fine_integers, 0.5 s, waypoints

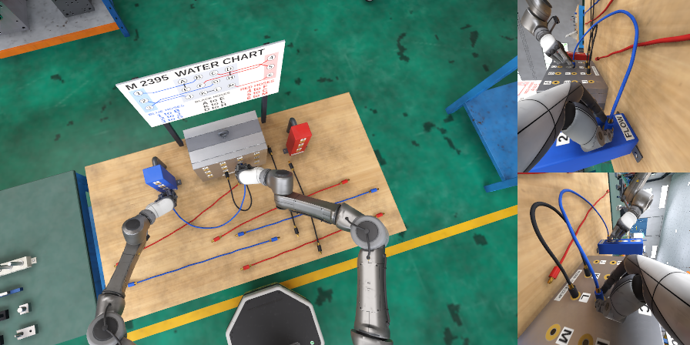R 843 -92 124, 74 3 -67, -3 100 1, 4, tips 17 41 132, 17 73 137, 7 49 67, -11 47 60. L 844 251 65, 74 -1 -67, 1 100 0, 7, tips 16 -36 133, 17 -69 135, 7 -49 67, -11 -47 60. Base. Camera 509 -47 1350, 23 -8 -97, -30 -95 1
84347,-9223,12445,-263,23067,298,378,1715,4101,13224,1652,7331,13700,742,4869,6742,-1099,4680,6004,84360,25081,6520,140,23054,-64,664,1630,-3631,13313,1676,-6907,13532,731,-4922,6749,-1092,-4680,6002,0,0,0

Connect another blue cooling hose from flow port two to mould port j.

76559,-9643,17313,776,23032,-186,1287,1549,3021,13361,1603,7219,13513,720,4647,7720,-1096,4436,6996,76683,26452,11855,-905,23011,428,1418,1530,-2931,13413,1653,-7263,13554,635,-4677,7953,-1090,-4436,6993,-12,1,0
